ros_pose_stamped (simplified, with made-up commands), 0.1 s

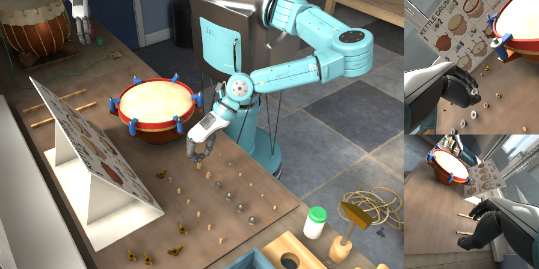R 498 -330 212, 0 0 -100, 62 79 0, 60, tips 15 9 124, 21 84 125, 4 84 125. L 558 303 95, 1 0 -100, -98 21 -1, 15, tips 15 -31 124, 24 -60 125, 7 -60 125. Base. Camera 1046 800 790, -52 -53 -67, -71 71 -1
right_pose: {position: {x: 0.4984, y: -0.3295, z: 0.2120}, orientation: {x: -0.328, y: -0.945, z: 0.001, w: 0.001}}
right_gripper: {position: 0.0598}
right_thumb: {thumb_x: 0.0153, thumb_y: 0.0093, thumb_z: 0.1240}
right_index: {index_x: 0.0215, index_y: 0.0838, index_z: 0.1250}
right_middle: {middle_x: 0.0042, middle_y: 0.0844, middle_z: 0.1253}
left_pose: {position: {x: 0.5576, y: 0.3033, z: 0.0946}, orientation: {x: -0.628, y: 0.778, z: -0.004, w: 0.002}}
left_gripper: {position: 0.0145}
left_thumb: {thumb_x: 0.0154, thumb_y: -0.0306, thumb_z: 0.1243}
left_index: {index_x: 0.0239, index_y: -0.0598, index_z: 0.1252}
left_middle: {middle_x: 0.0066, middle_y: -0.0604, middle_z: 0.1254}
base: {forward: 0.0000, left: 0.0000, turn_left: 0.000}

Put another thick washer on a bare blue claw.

right_pose: {position: {x: 0.4986, y: -0.3298, z: 0.2116}, orientation: {x: -0.328, y: -0.945, z: 0.001, w: 0.001}}
right_gripper: {position: 0.0599}
right_thumb: {thumb_x: 0.0154, thumb_y: 0.0090, thumb_z: 0.1240}
right_index: {index_x: 0.0213, index_y: 0.0830, index_z: 0.1254}
right_middle: {middle_x: 0.0042, middle_y: 0.0846, middle_z: 0.1254}
left_pose: {position: {x: 0.5773, y: 0.2665, z: 0.1324}, orientation: {x: -0.575, y: 0.818, z: 0.000, w: 0.002}}
left_gripper: {position: 0.0000}
left_thumb: {thumb_x: 0.0154, thumb_y: -0.0346, thumb_z: 0.1234}
left_index: {index_x: 0.0235, index_y: -0.0586, index_z: 0.1248}
left_middle: {middle_x: 0.0064, middle_y: -0.0575, middle_z: 0.1244}
base: {forward: 0.0000, left: -0.0001, turn_left: 0.000}
